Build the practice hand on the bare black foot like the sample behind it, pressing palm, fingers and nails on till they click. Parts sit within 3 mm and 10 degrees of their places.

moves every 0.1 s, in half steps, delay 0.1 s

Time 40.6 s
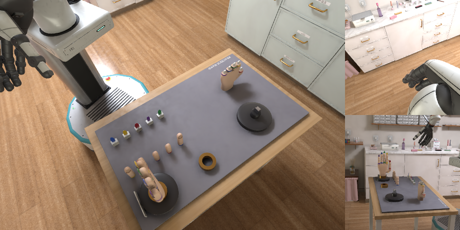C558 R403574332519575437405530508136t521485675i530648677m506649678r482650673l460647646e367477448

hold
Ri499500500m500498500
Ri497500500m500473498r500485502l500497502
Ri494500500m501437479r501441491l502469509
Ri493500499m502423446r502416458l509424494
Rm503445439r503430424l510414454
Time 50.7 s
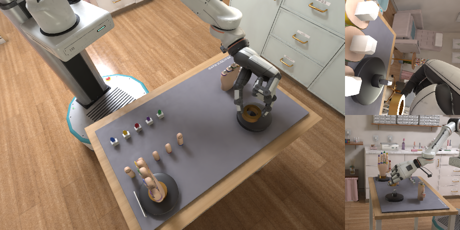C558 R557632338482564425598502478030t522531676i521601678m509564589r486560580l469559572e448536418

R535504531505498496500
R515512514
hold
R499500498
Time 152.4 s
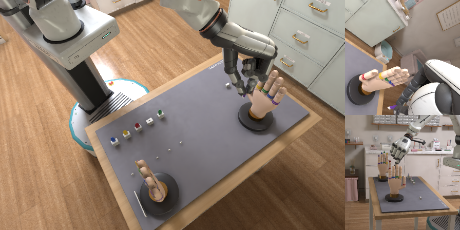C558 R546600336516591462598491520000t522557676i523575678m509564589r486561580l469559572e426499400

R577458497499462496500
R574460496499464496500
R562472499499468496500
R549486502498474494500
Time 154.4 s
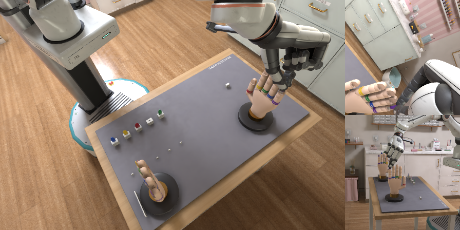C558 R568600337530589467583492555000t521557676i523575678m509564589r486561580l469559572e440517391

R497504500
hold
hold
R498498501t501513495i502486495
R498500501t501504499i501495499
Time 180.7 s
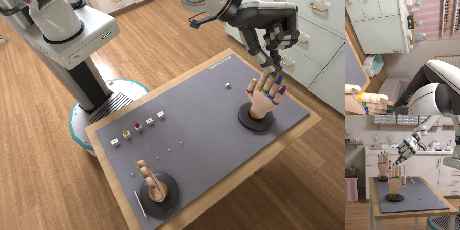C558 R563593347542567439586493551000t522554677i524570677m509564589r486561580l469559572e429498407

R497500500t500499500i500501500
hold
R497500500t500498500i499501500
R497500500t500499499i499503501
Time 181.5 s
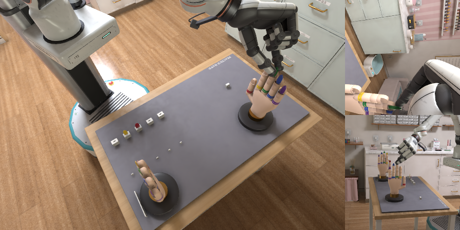C558 R563593347542567439586493551007t522544676i523584679m509562595r486561583l469559576e429498407

R486476493t500501500i499504499m500501506r500497507l501497507
R481476490t500505500i500494499m499502505r500501505l501499505
R478480487i501491499m500500503r500501505l501498504
R480492489m500500503r500500503l501500502
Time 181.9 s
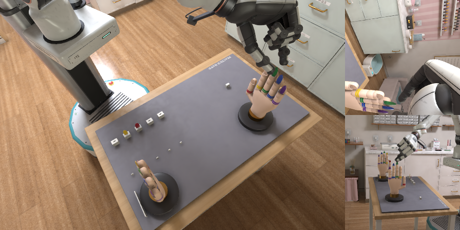C558 R559589345542567439586493551007t522546677i522587678m509562603r486559591l469556583e425495407

R485508492i500498500m500500502l501500502
R490522495t500501500r500499502
R493530498l500500501
R492538499m500500501
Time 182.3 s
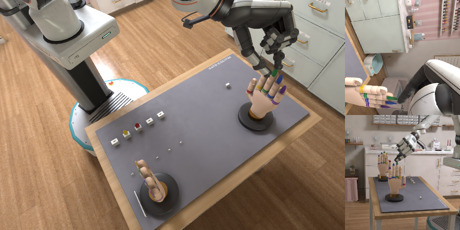C558 R558591344543566439585492551005t522547677i522585678m509562605r486557594l470556585e425496406

R490548498
R492550497
R493544498
R497514500
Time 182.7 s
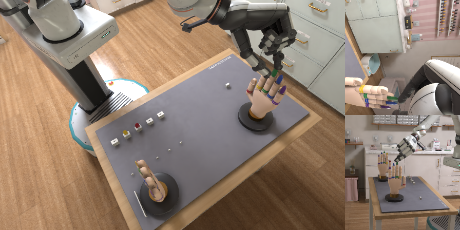C558 R558591344545565439585490552005t522548677i522586678m509562606r486557594l470555585e426496406

R498486501i500498501
R500482500
R500486500i500498500
Ri500500499
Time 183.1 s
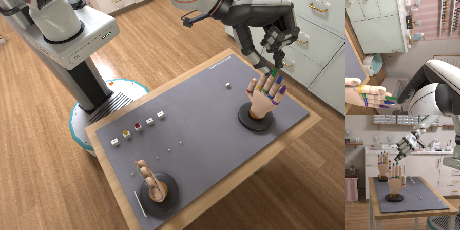C558 R558589344542567439586492551004t522548677i522585679m509562606r486557594l470555585e425495407

hold
hold
hold
R483500499504506502500
R465502496507512505500
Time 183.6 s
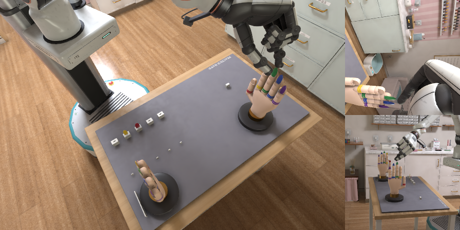C558 R558589344542567439586493551004t522548677i522584678m509562606r486557594l470555585e425495407

R441502493509520508500
R423506491511530509500
R414508490511534509500
R407510491512536508500
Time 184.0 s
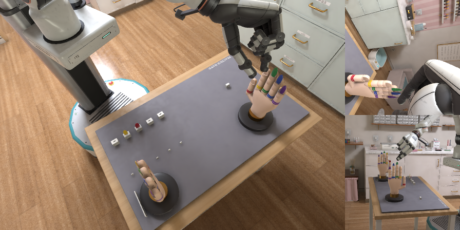C558 R543591343527574439594494534004t522548677i522584678m509562606r486557594l470555585e417489411

R406512489511536506500
R406514489509538508500
R404516491507538505500
R404516491505538503500
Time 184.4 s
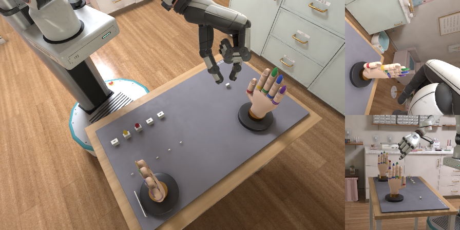C558 R523593340507580441600496507004t522548677i522584678m509562606r486557594l470555585e408484415

R404518491503540500500
R404524491501540502500
R406532489501538502500
R407542488501538502500
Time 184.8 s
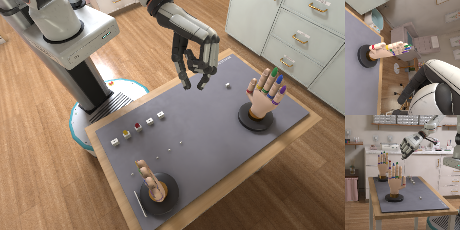C558 R501598338491582444598496479004t522548677i522584678m509562606r486557594l470555585e402482418

R409550490500538503500
R409554490500540503500
R406556489497540503500
R404556488496538501500
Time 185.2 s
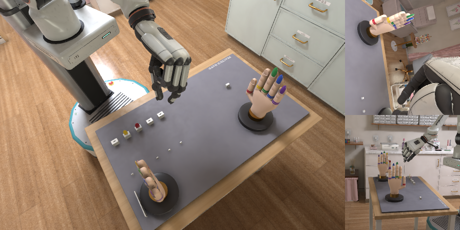C558 R483607336478583449589496455004t522548677i522584678m509562606r486557594l470555585e402482418

R404556488493536501500
R404556488492536499500
R404558491490534498500
R407560491490532498500
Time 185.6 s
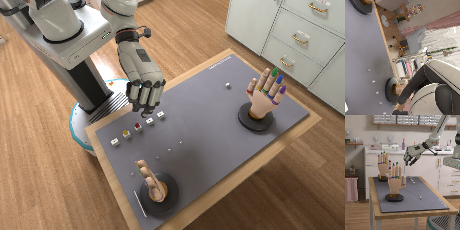C558 R460621333464581454571492430004t522548677i522584678m509562606r486557594l470555585e407484413

R424566492490528501500
R445568495490522501500
R469556498493512501500
R487540501496506501500
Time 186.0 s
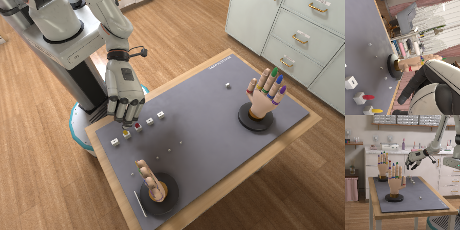C558 R445635331457579457556486419004t522548677i522584678m509562606r486557594l470555585e418492405

R497520500498502501500
R498506501
hold
hold
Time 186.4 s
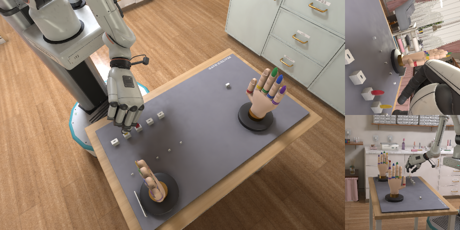C558 R444639331456578456556486418004t522548677i522584678m509562606r486557594l470555585e421494404

R501516502t500503500i500499500
R501532502t500505500i501496500
R501532502501498502500
R498520501t499505500i500496500
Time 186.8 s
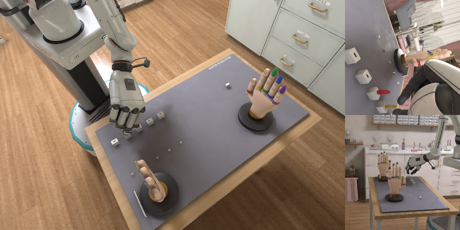C558 R445644331456578456556486418000t522552677i523581678m509562606r486557594l470555585e425497402

R498508501t500504500i500496500
Rt500504500
Rt500504500i500496500
Rt500504500i501496500
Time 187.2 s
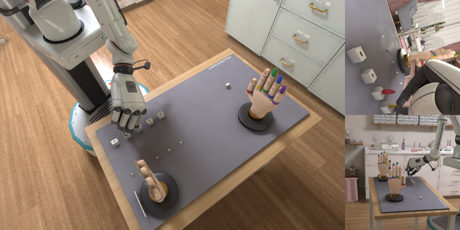C558 R445645332456578456556486419000t522556677i523578678m509562606r486557594l470555585e426498401

Rt500501500i500499500
Rt501507497i501494497m500500498r500500498l501500498
R497500500t501514495i502487495m500499495r500500496l501500496
Rt502518493i503483493r500500496
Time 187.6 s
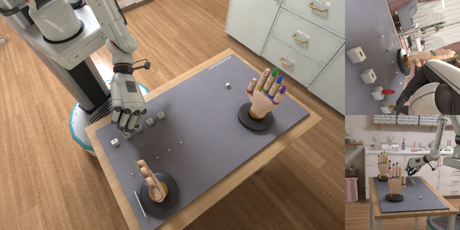C558 R445645332456578456556486419000t522558676i523577678m509562605r486557593l470555584e426498401

R498496501m500500495r500500496l501501496
R498486501m500500495r500500496l501501496
R501474502r500500496
R513456502502496499500m500500496r500501496l500501497
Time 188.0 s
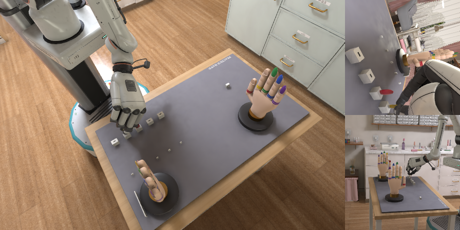C558 R445643332456578456556486418000t522559676i523576678m509562598r486557587l470556578e425497402

R528444505504490499500m500500496r500501496l500501497
R550444509507482499500
R573450513509476498500m500500496r499501496l500501497
R588452516509470498500
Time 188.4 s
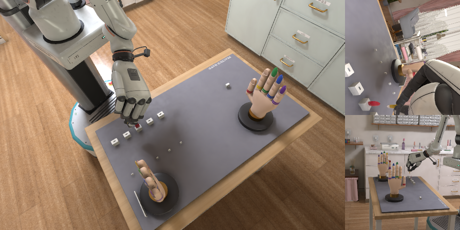C558 R456631334462581454566489426000t522559676i523576678m509562593r486558583l470558575e415489410

R592454518510468499500m500501497r499502498l500501498
R592454518510468499500
R592454518509466498500m500502498r500502499l500501499
R592454518507464496500
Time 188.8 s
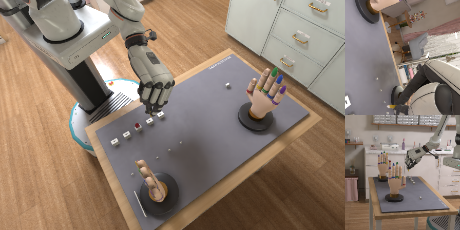C558 R477621337474583451583494444000t522559676i523576678m509563590r486560580l469559573e410485414

R591456516507464496500
R591454516506464498500
R590454517503464497500
R591454516503464497500
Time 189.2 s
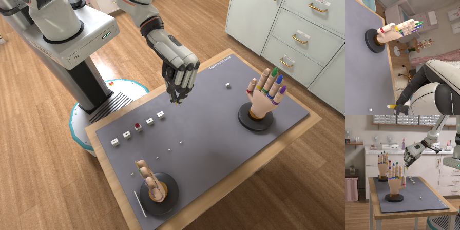C558 R496613341486585449594495465000t522559676i523576678m509564589r486560580l469560572e408484415

R591456516502464496500
R591456516502464496500
R590454517500462497500
R588454516499462496500
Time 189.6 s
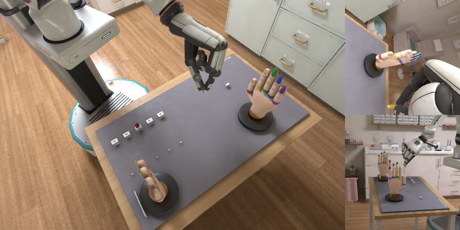C558 R519603345502585447600494495000t522559676i523576678m509564589r486560580l469560572e411486414

R588454516498464494500
R590450515495464494500
R590450515495464494500
R586452513493464492500
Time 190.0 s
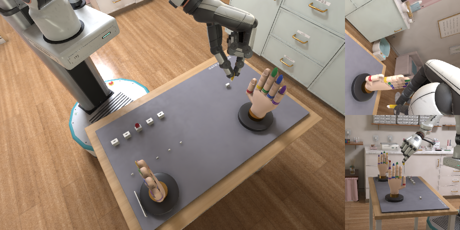C558 R539594349519582447597492523000t522559676i523576678m509564589r486560580l469560572e416489412

R583456513493464492500
R573468511495468491500
R558486508495474491500
R535502504496484493500
